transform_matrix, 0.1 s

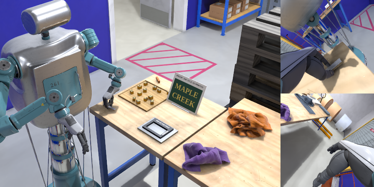R 449 -165 279, 0 0 -100, 100 0 0, 96, tips 15 -12 123, 21 106 124, 4 106 125. L 40 346 15, 0 0 -100, -15 99 0, 5, tips 15 -31 124, 16 -58 125, 6 -44 74. Base. Camera 1453 -781 1274, -60 59 -54, 71 71 -1
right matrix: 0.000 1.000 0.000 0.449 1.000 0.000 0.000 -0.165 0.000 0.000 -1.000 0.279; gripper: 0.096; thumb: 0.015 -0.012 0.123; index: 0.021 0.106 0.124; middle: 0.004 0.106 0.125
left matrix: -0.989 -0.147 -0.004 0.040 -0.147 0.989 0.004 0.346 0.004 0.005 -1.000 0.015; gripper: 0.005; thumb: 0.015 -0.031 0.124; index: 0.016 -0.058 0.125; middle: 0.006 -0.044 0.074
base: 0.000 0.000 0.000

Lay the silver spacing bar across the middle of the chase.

left matrix: -0.989 -0.147 -0.004 0.040 -0.147 0.989 0.004 0.346 0.003 0.005 -1.000 0.017; gripper: 0.000; thumb: 0.016 -0.043 0.120; index: 0.018 -0.049 0.122; middle: 0.006 -0.044 0.071
